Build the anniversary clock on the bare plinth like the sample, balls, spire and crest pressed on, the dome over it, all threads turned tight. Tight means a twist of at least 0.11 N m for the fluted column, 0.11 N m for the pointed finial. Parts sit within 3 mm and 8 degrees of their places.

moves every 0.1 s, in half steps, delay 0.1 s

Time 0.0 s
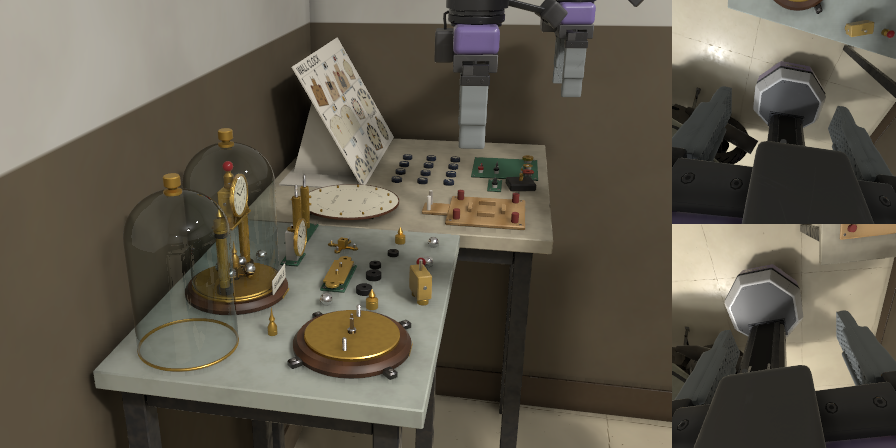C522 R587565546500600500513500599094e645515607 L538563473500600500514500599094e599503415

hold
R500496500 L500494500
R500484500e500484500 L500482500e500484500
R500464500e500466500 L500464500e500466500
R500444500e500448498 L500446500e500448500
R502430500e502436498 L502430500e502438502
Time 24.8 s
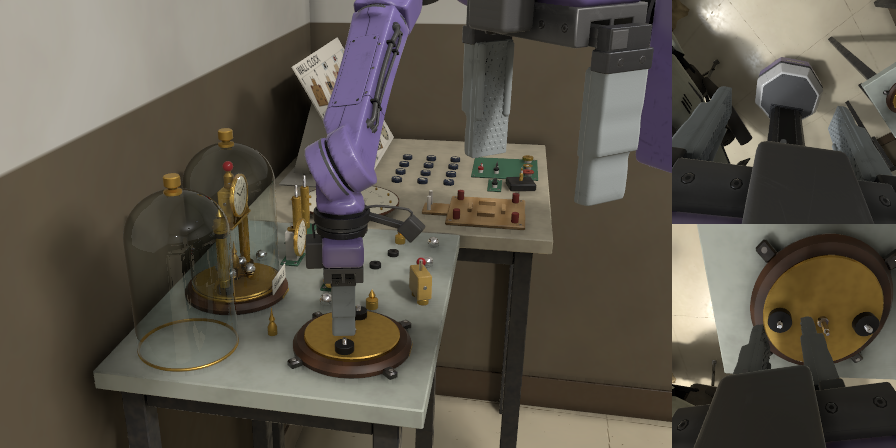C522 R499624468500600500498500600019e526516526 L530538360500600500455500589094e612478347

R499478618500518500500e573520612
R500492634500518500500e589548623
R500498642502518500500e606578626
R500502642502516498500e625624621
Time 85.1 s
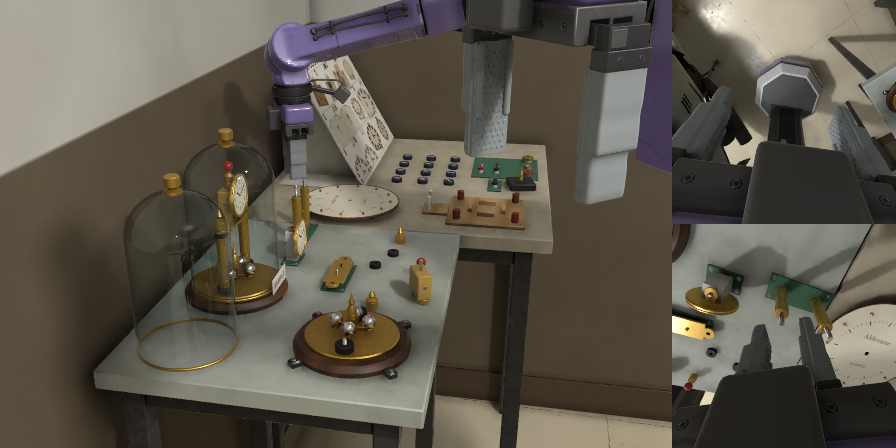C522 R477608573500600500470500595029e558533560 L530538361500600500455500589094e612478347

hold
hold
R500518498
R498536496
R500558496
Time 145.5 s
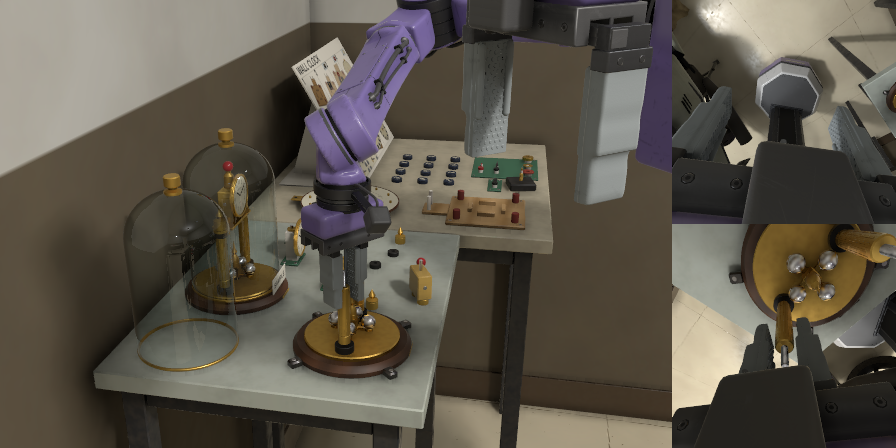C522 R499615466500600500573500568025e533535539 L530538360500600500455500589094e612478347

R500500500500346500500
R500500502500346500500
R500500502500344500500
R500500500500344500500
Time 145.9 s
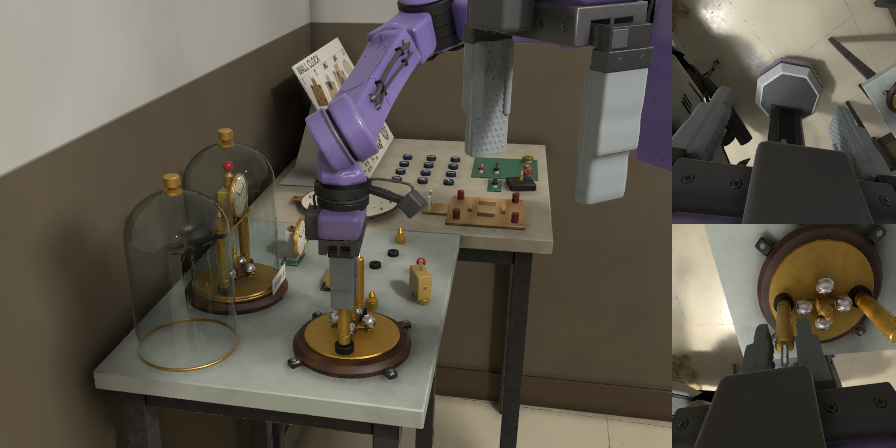C522 R499615466500600500503500600025e533536539 L530538360500600500455500589094e612478347

R500500500500344500500e500508498
R500500500500344500500
R500500500500344500500
R500498500500344500500
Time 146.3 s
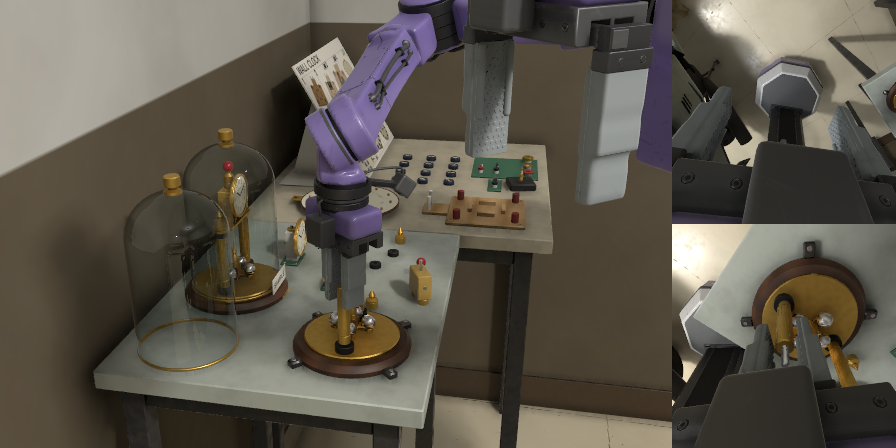C522 R499616466500600500429500570025e533536539 L530538360500600500455500589094e612478347

R500498500500344500500e502506502
R500500500500344502500
R500500500500344502500
R500500500500346502500
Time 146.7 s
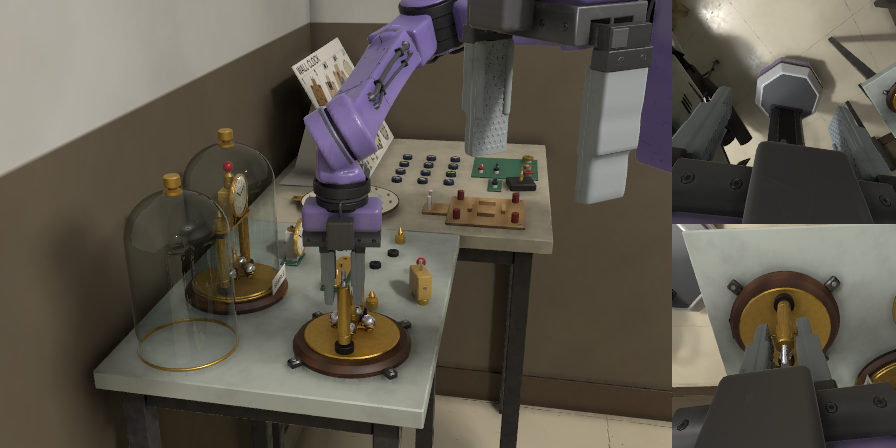C522 R499615466500600499400500507025e534537539 L530538361500600500455500589094e612478347

R500500500500346500500e502508502
R502500500500344500500
R502500500500344500500
R500500500500344500500
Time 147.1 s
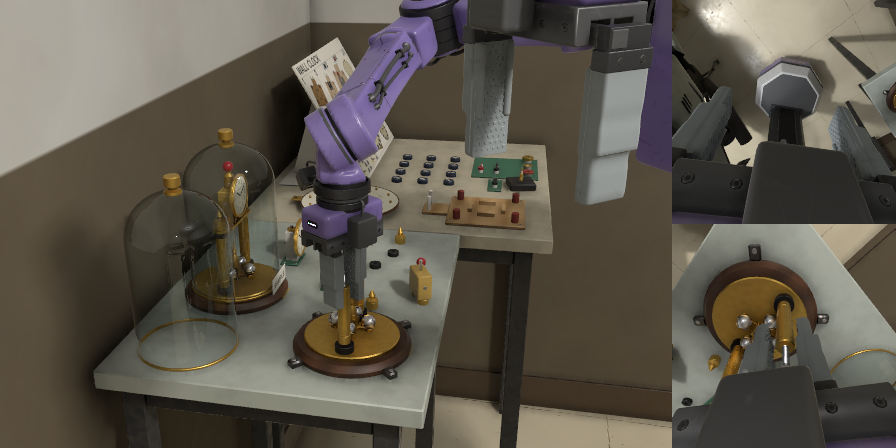C522 R499615466500600499426500432025e534538540 L530538361500600500455500589094e612478347

R500500500500344500500e502506502
R500500500500344500500
R500500500500344500500
R500500500500344502500
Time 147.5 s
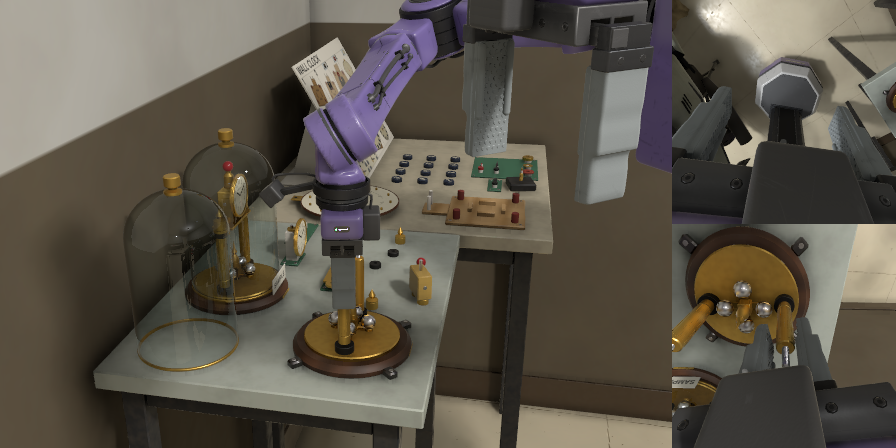C522 R499615466501600500509500400025e534539540 L530538360500600500455500589094e612478347

R500498500500344502500e502510500
R500498500500344500500
R500500500500352500500
R500500500500390500500
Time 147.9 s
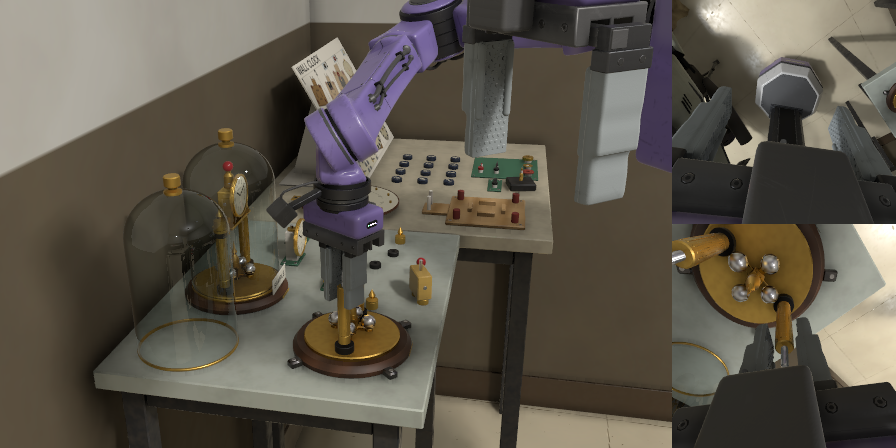C522 R499615466500600500579500438025e534539540 L530538360500600500455500589094e612478347

hold
R500500500500472500500
R500500500500492500475
hold
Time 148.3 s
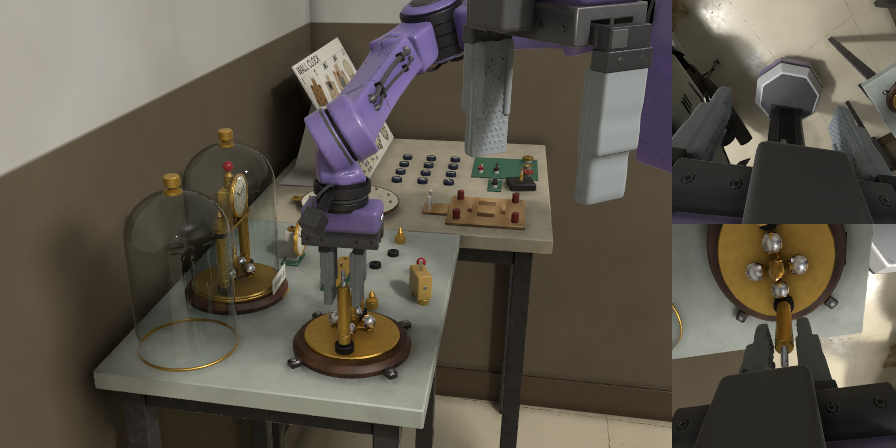C522 R499615466500600500598500481025e534540540 L530538360500600500455500589094e612478347

R500500500500500500500
hold
R500500500500508500500
R500500500500544500500
R502500500500590500500
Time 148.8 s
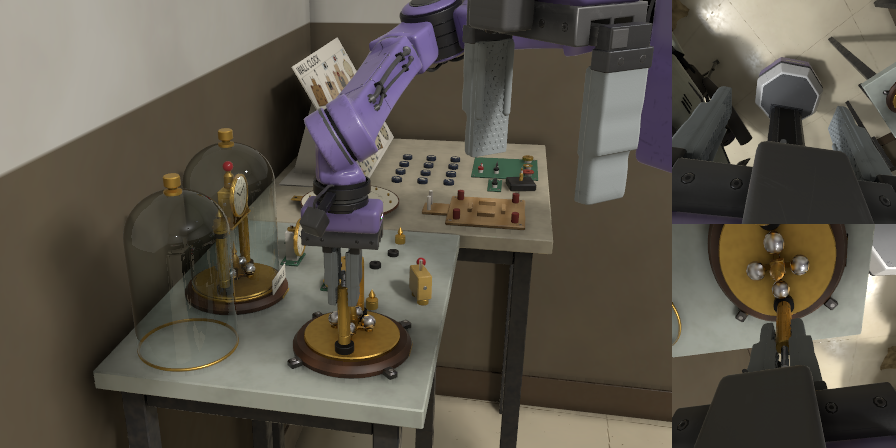C522 R499615466500600500598500482014e534540540 L530538360500600500455500589094e612478347

R502500500500626500500e500498500
R500500500500646500500
R500500500500652500500
R500500500500654500500
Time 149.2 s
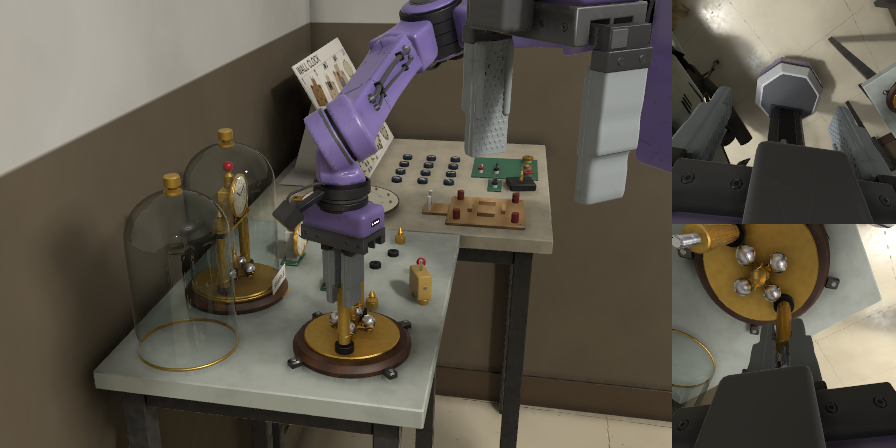C522 R499615466500600500576500435014e534539540 L530538361500600500455500589094e612478347

R500500500500656500500e500500500
R500500500500656500500
R500500500500656500500
R500500500500656500500
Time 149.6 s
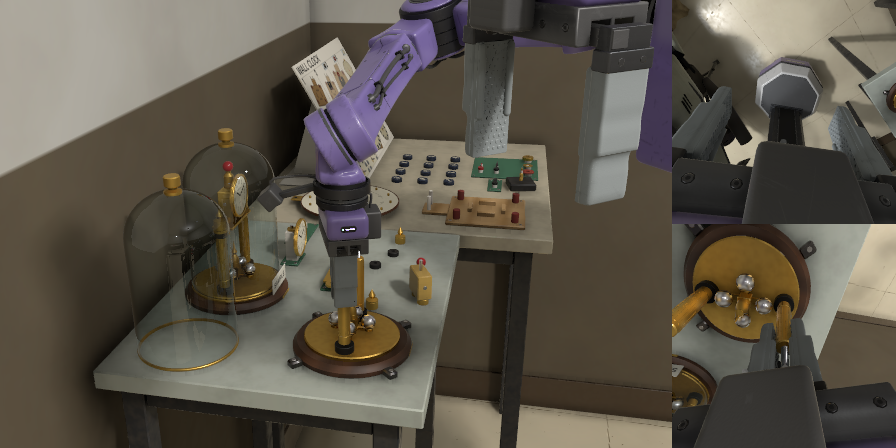C522 R499615466500600500505500400014e534539539 L530538360500600500455500589094e612478347

R500500500500656500500
R500500500500656500500e500500500
R500498500500656500500
R500498502500656500500
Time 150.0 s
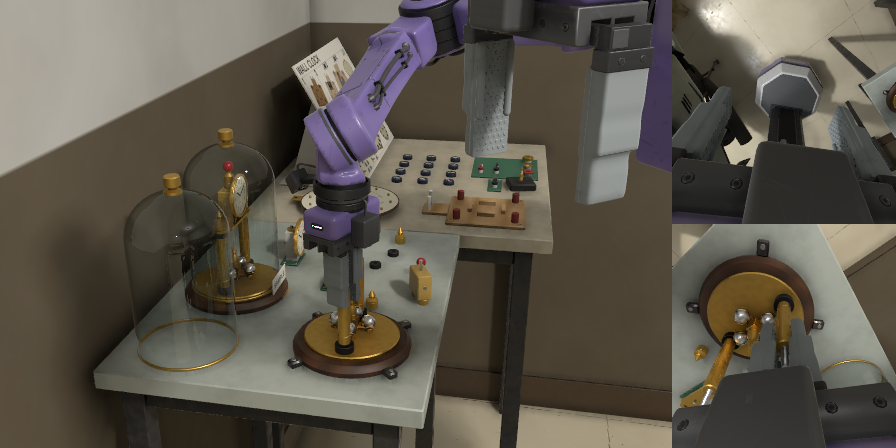C522 R499616466500600500431500428014e534537539 L530538360500600500455500589094e612478347

R500498502500656500500
R500498502500656500500
R500498502500656500500e500496500
R502498502500656500500
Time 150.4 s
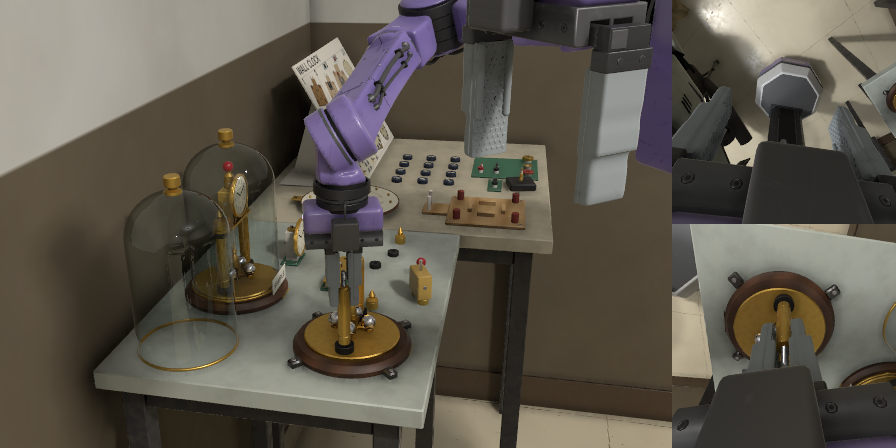C522 R499616466500600500400500501014e533537539 L530538360500600500455500589094e612478347

R502498502500656500500
R502498500500656500500
R502498500500656500500e498500496
R502498500500654500500
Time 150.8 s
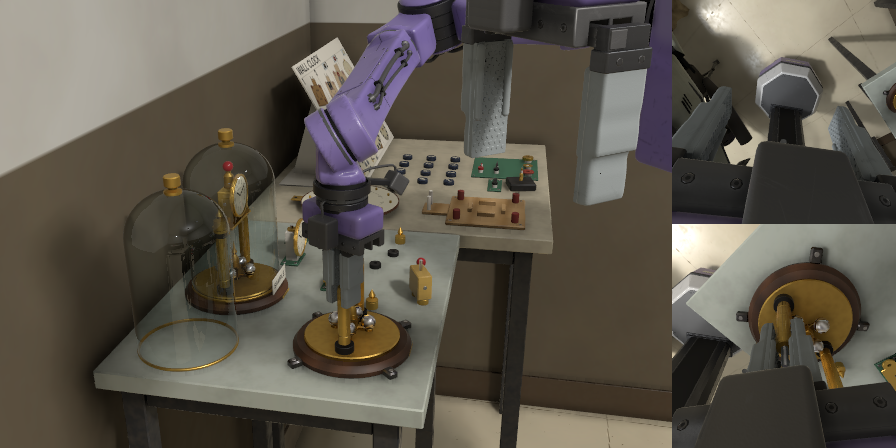C522 R499616466500600500425500566014e533536539 L530538360500600500455500589094e612478347

R502498500500654500500
R502498500500654500500
R502498500500656500500e498494498
R502498500500656500500
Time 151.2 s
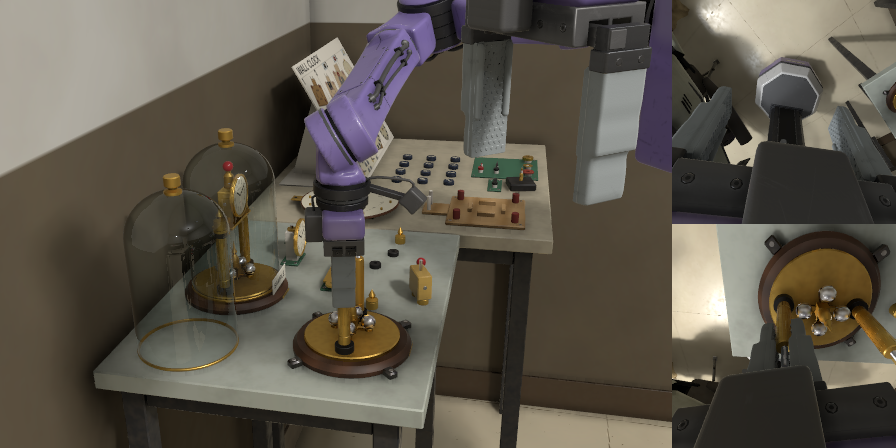C522 R499616466500600500506500600014e533536539 L530538361500600500455500589094e612478347

R502498500500656500500
R502498500500648500500e500498500
R502498500500612500500
hold
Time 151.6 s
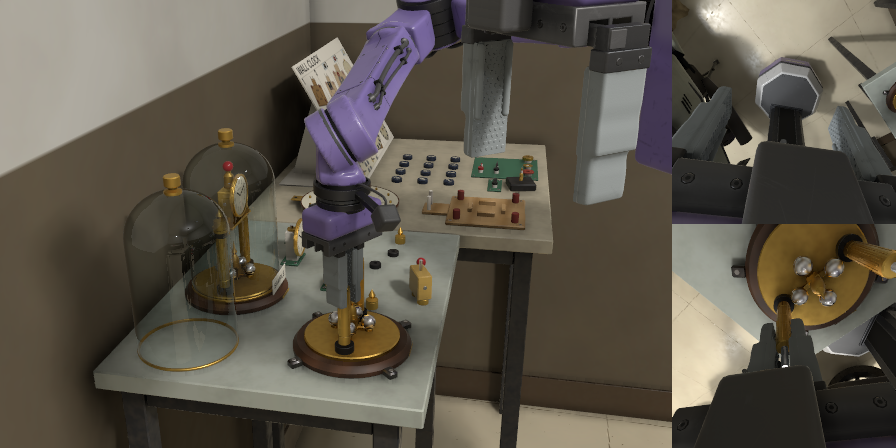C522 R499616466500600500577500564014e533535539 L530538361500600500455500589094e612478347

hold
hold
hold
hold
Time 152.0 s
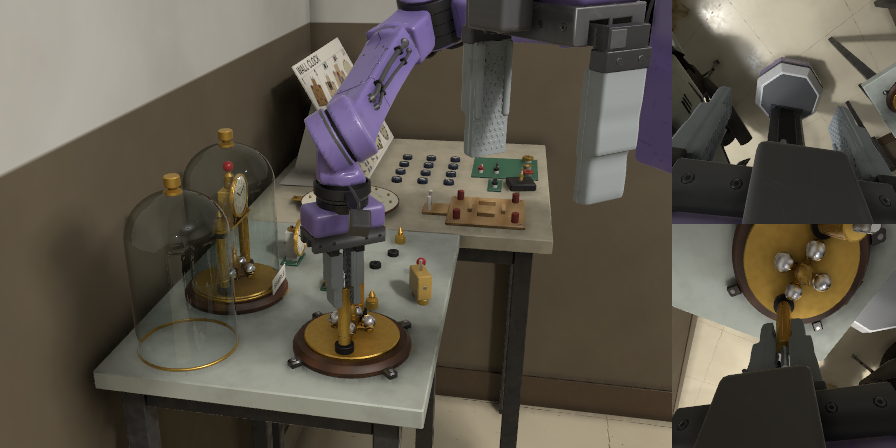C522 R499616466500600500592500540014e533535539 L530538361500600500455500589094e612478347

R502498500500500500510
hold
hold
hold
